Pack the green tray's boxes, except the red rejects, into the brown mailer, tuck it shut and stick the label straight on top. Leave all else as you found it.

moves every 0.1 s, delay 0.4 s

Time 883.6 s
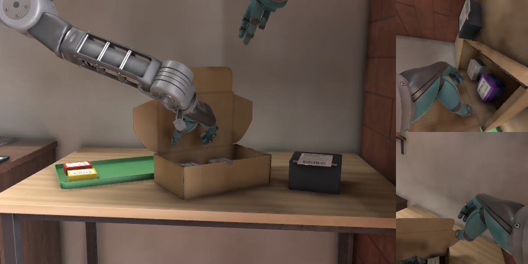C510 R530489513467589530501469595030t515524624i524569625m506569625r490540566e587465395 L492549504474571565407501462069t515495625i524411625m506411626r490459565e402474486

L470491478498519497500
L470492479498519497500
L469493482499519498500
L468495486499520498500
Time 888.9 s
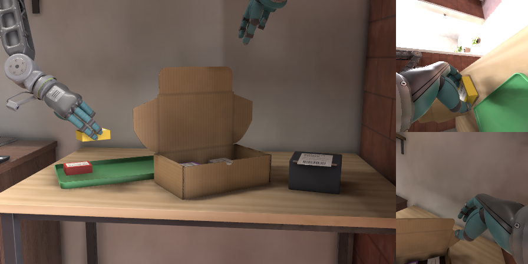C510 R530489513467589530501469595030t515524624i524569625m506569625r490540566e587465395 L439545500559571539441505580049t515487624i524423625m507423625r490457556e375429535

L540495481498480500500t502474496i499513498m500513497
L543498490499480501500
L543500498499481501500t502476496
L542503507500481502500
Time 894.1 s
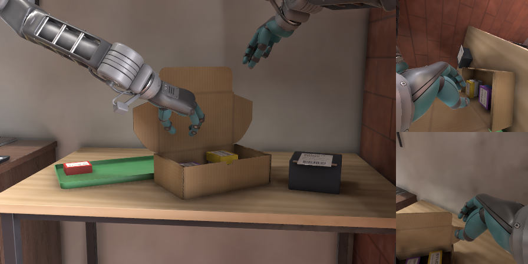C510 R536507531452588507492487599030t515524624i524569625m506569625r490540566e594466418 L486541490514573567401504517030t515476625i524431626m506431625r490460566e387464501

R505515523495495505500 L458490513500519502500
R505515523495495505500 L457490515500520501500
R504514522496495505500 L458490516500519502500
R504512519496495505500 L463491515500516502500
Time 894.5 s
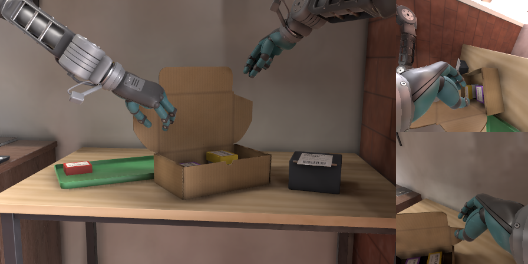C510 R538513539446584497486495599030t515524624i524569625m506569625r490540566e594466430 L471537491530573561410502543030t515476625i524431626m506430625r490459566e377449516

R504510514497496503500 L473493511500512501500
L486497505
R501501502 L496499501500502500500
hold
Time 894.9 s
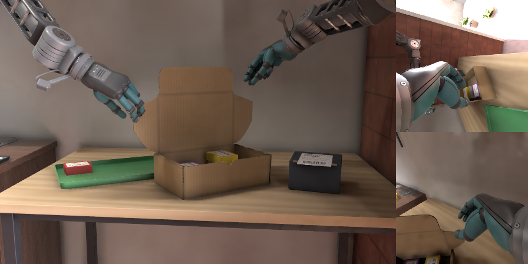C510 R539518547440579488479499598030t515524624i524569625m506569625r490540566e590466442 L455533497543574552423500564030t515476625i524431626m506430625r490459566e373431531

hold
hold
R497511496 L510500506
R495522492t500506500i500495500m500496500 L520500512t500494500i500506500m500505500
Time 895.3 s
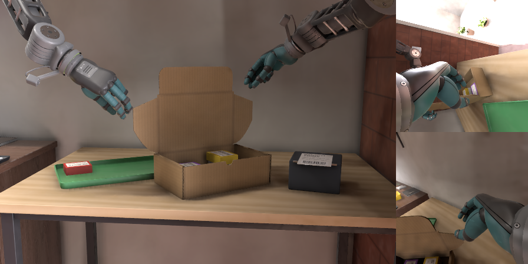C510 R540519548440579487478500598030t515524624i524569625m506569625r490540566e589466445 L453532498545574550425500566030t515476625i524431626m506430625r490459566e373427533

R494526491499501501500 L524499515500501500500
R495522494t500506500i500495500m500496500 L520500513500501500500t500494500i500506500m500505500
R496518496t500504500i500495500m500496500 L516500510t500495500i500506500m500505500
R496515497t500504500i500495500m500496500 L513500508t500495500i500506500m500505500
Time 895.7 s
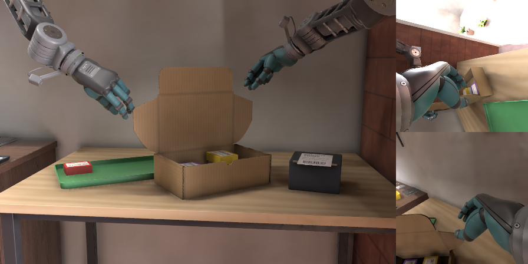C510 R539523547440579487478500598028t515525624i524568625m506569625r490540566e588467444 L457532500544574550425500566028t515475625i524432626m506431625r490459566e374427533

R498509498t500504500i500495500m500496500 L508500504t500495500i500506500m500505500
R499504500t500504500i500495500m500495500 L504500502t500495500i500507500m500505500
Rt500504500i500495500m500496500 Lt500495500i500506500m500505500
R500501500t500505500i500494500m500495500 L501500501t500495500i500506500m500505500
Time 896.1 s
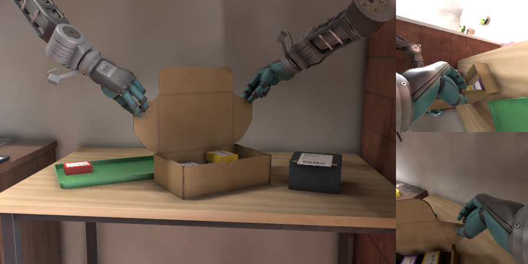C510 R537531545440579487479500598015t515532624i524561625m506563625r490540566e585470443 L464532504545574550426500567013t515467625i524440626m506438625r490459566e374429534

Rt500505500i500494500m500495500 Lt500494500m500500499
Rt500505500m501500500 L501500501t501491497i498505498m500504498
R500501500t500501499i500498499m500499499 Lt503476489i496512494m499511494r500500497
R500501499t502516493i498492496m500492496r500500499 L502500500500499500500t505464479i494519490m499518490
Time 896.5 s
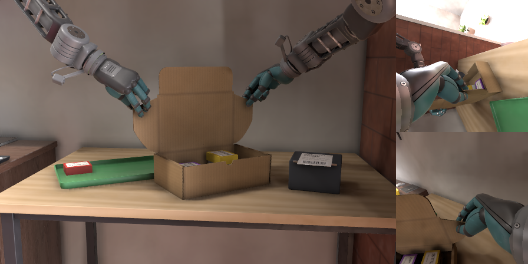C510 R537532545440579487479500598004t515537625i524555626m506558625r490540566e584470443 L465532505545574550426500567002t515462625i524447626m506443626r490459566e375430534

R500501496500504500500t504530485i496485493m499484492r500500497 L504500498500496500500t506462476i495520489m498519489r500500497
R502500492500509500500t506538478i494480490m498481489 L506500495500492500500i494520490r500500497
R503501487500513500500i494481490r500500497 L509500491500487500500t506462478e502517489
R503501484500516500500m496481489r500500497 L512500490500483500500m498517491r500500497e503523485
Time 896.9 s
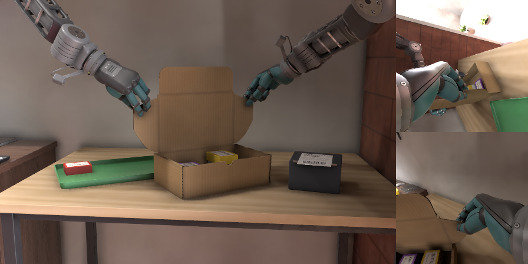C510 R537532545440579487479500598000t515540624i524552625m506556625r490540566e584470443 L465533505545574550425500567000t515460624i524449625m505445625r490459564e375430534

R501501483500518500500i494481490 L515499490501481500500t506462478r500499497
R497501482500518500500t508536479r500500497 L516499492501481500500
R493501481500518501500 L517499495501481500500r500499497
R491501481500518501500t509536479r500501497 L518500498501481500500
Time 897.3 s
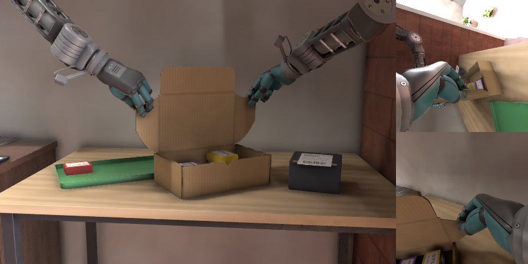C510 R538533541439579497495500600000t513542623i523551625m507556625r490540562e586471434 L468533502536575556416500554000t515460624i525450625m507446624r490459561e375436530

R489501482500518501500e469514465 L519499499501481500500i493521489m498513492r500499498
R487501484500518500500e461514467 L519499500500482500500i492523488m498511493
R485501485500516500500t509536479r500501498e456514470 L520500503500484500500
R483501486499513501500 L520500506500487500500t501462478i493526487m497509494
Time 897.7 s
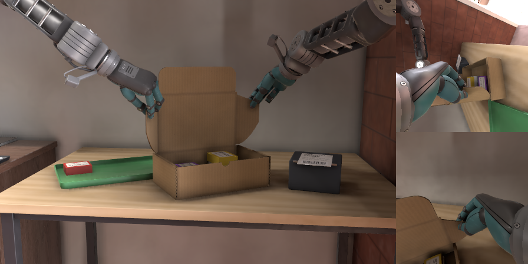C510 R538532535440579513521500598000t513542623i524551625m506556625r490541559e582474419 L473533500520574564404500530000t518460624i525448626m507449624r490458557e377447520

R481501487499508501500 L521500509501493499500
R480500491i493476488m499485491r500501499 L519500512t499461478m498507496
R484500494i493476488m499488493 L514500510
R489500496m499490494 Lt501460477i494524488m499509493
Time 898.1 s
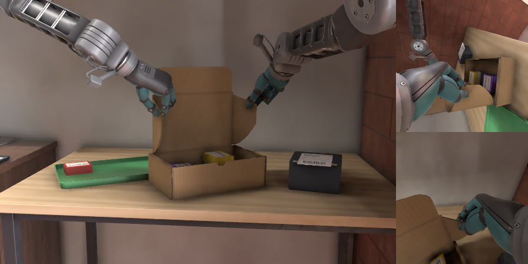C510 R534533530444579526542500591000t515542623i525554626m506553624r490542556e567479407 L479533500503575566400499506000t520460624i524446626m508451623r490457556e381456510

hold
Rt498538477i493474487m497490494
hold
R493501496500497502500t497536480i493476489m497492496 L506503503t499462479i495522490m500506496
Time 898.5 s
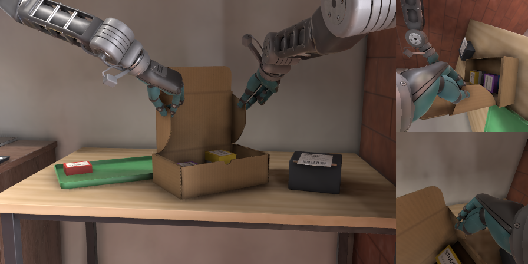C510 R531533528446579529546499589000t522540624i525557627m508550623r490543555e560480404 L483532502500575566400498503000t522462624i524446626m506454621r490457556e383459509

R496506489503497504500t496531484i495478491m497495498 L510508496505503500500t498467483i495520491m500504497
R500512481506497506500t495528487i495480492m498497499 L513513488508503502500t497470486i496518493m500502499
R503517474508497507500t495525488i496480492m500498499 L515519482510502504500t497472488i496517493m501501499
R505519475509497507500t495523490m500499500 L514521482511502504500t497474489i496517493m500501499
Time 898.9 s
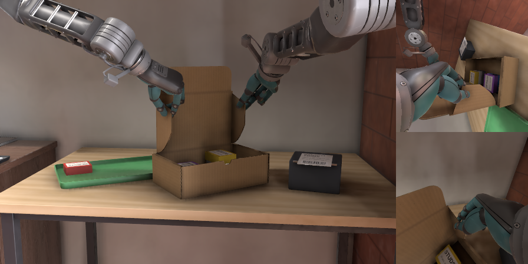C510 R531533528447579530546498589000t521540624i524557627m507550623r490543555e560480403 L483532502500575566400498503000t522462624i523446626m505455620r490457556e383459509

R507522478509498508500t495520491i501480492 L513523483512502504500t499476490i499518493
R504525479510498508500t490519492i495481493m500500501 L511525485511503504500i500517494m500501500
R504527482510497507500t489518492i494482493m500496497 L508527486510503505500t500475490i499516494
R506527485509497506500t491517492m500496497 L505527487510502505500t500476491
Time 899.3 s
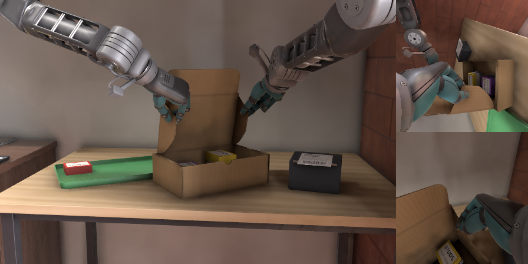C510 R534537521441571538546490588000t522541624i525559627m506551623r490543555e567477397 L487537495495566575400491502000t519463625i520444627m505454621r490457556e390467499

R507526489508497505500t492518492 L503527488509502505500m500501499
R505523490507498505500 L502524490508502504500t501483494i497511496m500501499
R502515493504498503500i497484494m500497499 L501515495t501495498i499503499
Lt501501500i500498500m500499500
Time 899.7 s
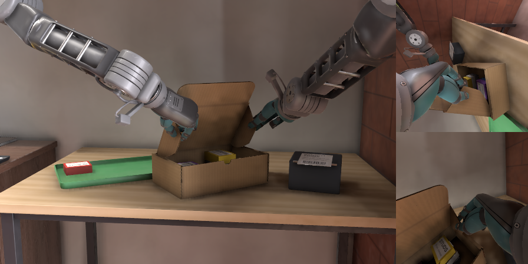C510 R538546515435559548547482586000t518539625i524558627m506550623r490543555e578473401 L490546488491553584402483501000t518463625i525445627m505453622r490457556e400473488

Rm500498499 L500502500t501503500i500496500m500497500
Lt501504500i500493500m500494501
Rt493520491 L500501500500501500500t499507499i499490499m500489502r500502505
Lt498506499i499494499m501489503r500503506
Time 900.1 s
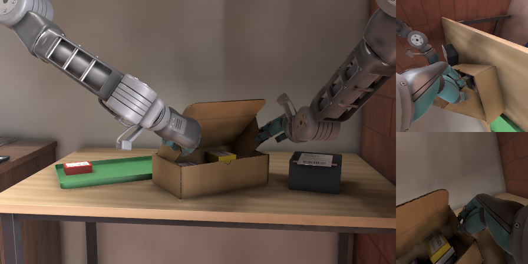C510 R541552513432551552548478585000t517538625i525556627m506549623r490543555e580473406 L490552486490546588402479500003t518466625i525444627m505452622r490457556e405476484

Lt497505499i499498499r500502507
L500500497t496502500m501496502r500500505
L505498488t497500500m500498501
L508495477499500499500t499494500i500505500m500504500r500500502
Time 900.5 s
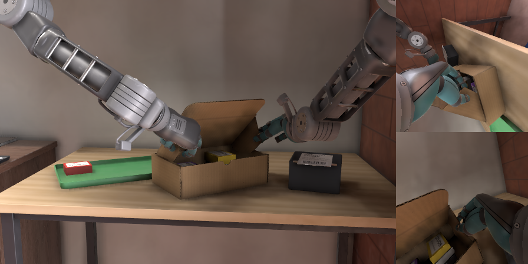C510 R540552513432552552548478585000t517538625i525556626m506549622r490543555e580473406 L491552486491546588402479501018t518472624i524435626m506441624r490459560e405476485

Rt493521491i496486495m500500501 L502491468496500496500m500505500e502499490
L489488469493499493500t501494500i500505500m500505500r500500501e490494497
L476486481490499490500t501496500i500505500m500505500
L470485496488499488500t500496500i500505500m500505500
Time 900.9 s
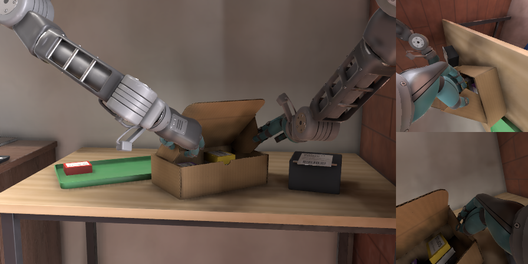C510 R540552513432552552548478585000t517538625i525555626m506549622r490543555e580473406 L492551482491547588402479501020t514473624i524437625m506438625r490460565e407476482

L472484518488499487500t500496500i500506500m500505500
L477482535489499487500t500496500i500506500m500504500
L481480546489499488500t500496500m500503500
L482481547490499489500t500496500
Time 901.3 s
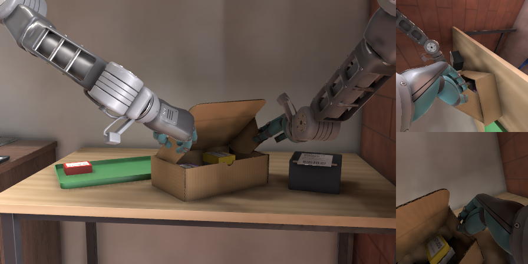C510 R540552513431552551548478585000t516538625i524555627m506549623r490543555e580473406 L485546473497558581400492502007t515466624i524444626m506445625r490460566e399472485

L486484540492499491500t500496500
L490489530494500493500t500496500
L495494515496500496500t500497499i499502499m500502499
L498498506t501491497i498505498m499505498r500500498
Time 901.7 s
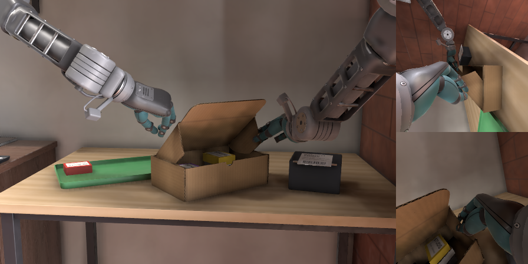C510 R540552513431552551547478585000t516538625i524555627m506549623r490543555e580473406 L477539489507570571400510500000t515461624i524449626m506449625r490460566e385462503

Lt502484494i497508497m499508496r500500497
Rt492521491i497486494m500500499 Lt501493498i499503499m500503498
Lt501497499i500500499m500501499r500500498
Lt514493498i504482503m501493503r500500501
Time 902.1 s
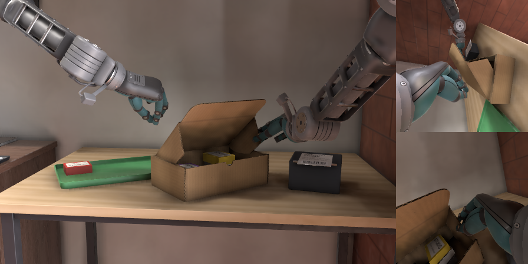C510 R540552513431552551547478585000t516538625i524555627m506549623r490543555e580473406 L475536497512574566401516499000t515459624i523450625m506451625r490460565e381456511

Rt493520492i497487495m500498499 Lt536480489i508452501m502465508r500501520
Lt545466476i506427486m501426499r497473552
Lt533457463i500429471m498411477r493420548
Lt510457459i498457475m496435470r493401515
Lt493469470i496482486m497472481r496427487
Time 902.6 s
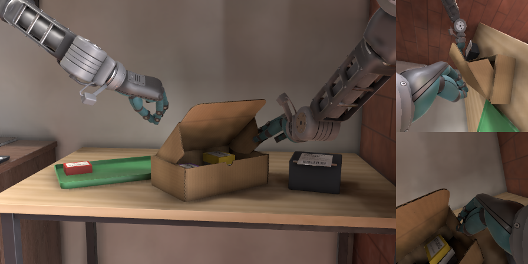C510 R540552513431552551548479585000t516538625i525555626m506549622r490543555e580473406 L475536497512574566401516499000t523455623i526440627m507446627r490460564e381456511

Lt496488487i497497497m498493494
Lt497501501i494512511m499510508r500496497
Lt498516511i490542525m499552520r501524513
Lt487529514i491571524m500592499r504575509
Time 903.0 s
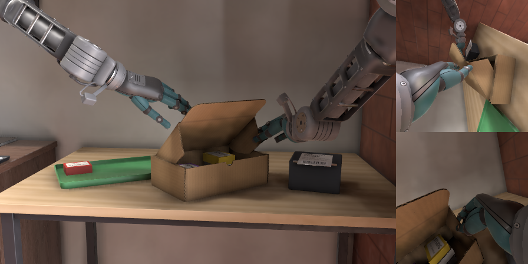C510 R540552513431552551548479585000t516537625i526555626m506549622r490543555e580473406 L475536497512574566401516499033t565406581i529362603m505353609r483375613e381456511

Lt475541508i496572512m502587464r507593472
Lt468543495i500550499m503551450r506566452
Lt476530493m502515467r503525459
Li500507498
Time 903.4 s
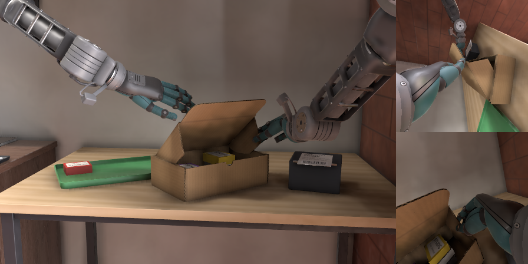C510 R540552513431552551548479585000t516537625i526555626m506549622r490543555e580473406 L475536497512574566401516499006t557407583i519386621m504384624r483377613e381456511

Lt493503498i500503499m500501496r500501493
Rm499500500 L502501501500500499500t497501499r500500495
Rt493518493i496488496m500501501 L510503508497499496500e505504507
Rt493516494i496489496m500502501 L520505516494498493500t499501499
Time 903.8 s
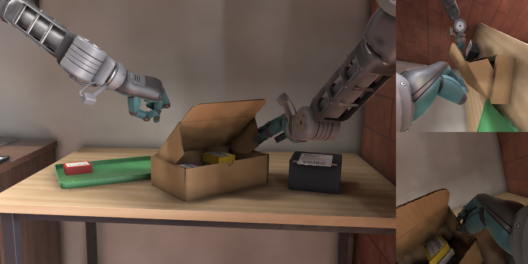C510 R540552513431552551548479585000t516537625i526555626m506549622r490543555e580473406 L475536497512574566401516499000t526454582i517449625m506456577r490460572e381456511

Rt494515494i497490496m500501500 L529506524491497490500
Rt494514494 L535508528489496488500
Rt494514495 L539509531488495486500
Rt494513495 L539509530488496486500
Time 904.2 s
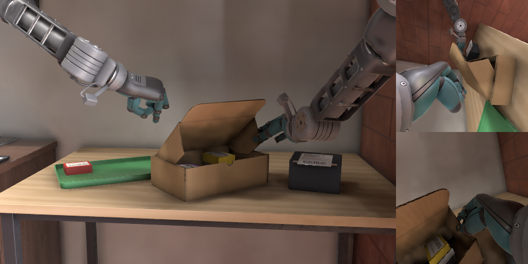C510 R540552513431552551548479585000t516538625i525555627m506549623r490543555e580473406 L477537499514575565402520498000t521456581i517453624m506456574r490460567e383457513

Rm500501500 L537509528488496487500
Ri497491497 L533510523490497489500
L525512508493498492500
Rt496509497i498494498 L516512495
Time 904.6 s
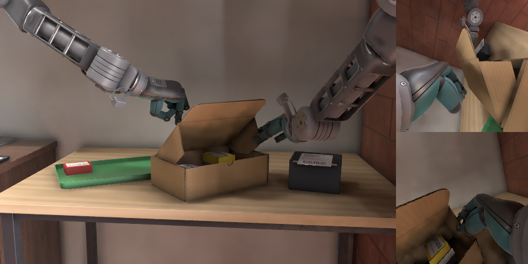C510 R540552513431552551547479585000t516537625i525555626m506550622r490543555e580473406 L492541510524581554407536488000t521456580i517453624m506456574r490460566e389462516

Rt499503499i500498499 L507509492e510507497
Rt500498500i501501500m500501500 L503504496
Rt500496500i501503500m500503500 L500502499
Rt499495500i500506500m500506501r500500501 L501502497
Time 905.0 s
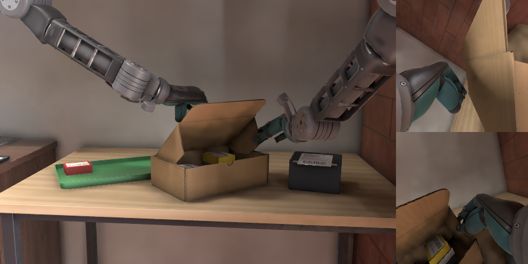C510 R540552513431552551547479585001t516537625i524555626m506551622r490543555e580473406 L505546516534583545414546480000t521456580i517453624m506456574r490460566e395467516

Rt498493500i500510499m500509502r500498505
R501500498t499496499i499507498m500508502r500497506 L501502498
R508498488t499498499i499503499m501506501r500497507 Li500498501
R517495480499500499500t499507500i499495500m501497501r500499507
